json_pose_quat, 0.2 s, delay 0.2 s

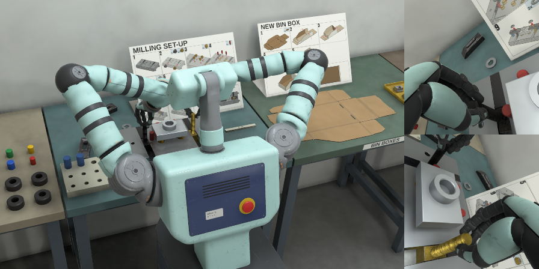R 472 -85 122, 1 0 -100, 70 71 1, 8, tips 12 29 104, 20 51 105, 5 48 103. L 471 90 122, 0 -1 -100, -91 -42 0, 7, tips 14 -30 104, 20 -48 104, 5 -52 105. Base. Camera -892 449 1135, 74 -31 -60, -36 -93 4
{"right": {"position": [0.472, -0.085, 0.122], "rotation": [0.002, 0.381, 0.924, 0.002], "gripper": 0.008, "thumb": [0.012, 0.029, 0.104], "index": [0.020, 0.051, 0.105], "middle": [0.005, 0.048, 0.103]}, "left": {"position": [0.471, 0.090, 0.122], "rotation": [0.002, 0.843, -0.537, 0.002], "gripper": 0.007, "thumb": [0.014, -0.030, 0.104], "index": [0.020, -0.048, 0.104], "middle": [0.005, -0.052, 0.105]}, "base": [0.000, 0.000, 0.000]}

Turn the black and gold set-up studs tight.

{"right": {"position": [0.472, -0.083, 0.123], "rotation": [0.000, 0.702, 0.712, 0.000], "gripper": 0.000, "thumb": [0.014, 0.038, 0.101], "index": [0.019, 0.045, 0.103], "middle": [0.005, 0.045, 0.104]}, "left": {"position": [0.471, 0.091, 0.122], "rotation": [0.002, 0.580, -0.814, -0.001], "gripper": 0.000, "thumb": [0.013, -0.039, 0.101], "index": [0.019, -0.045, 0.104], "middle": [0.005, -0.046, 0.103]}}
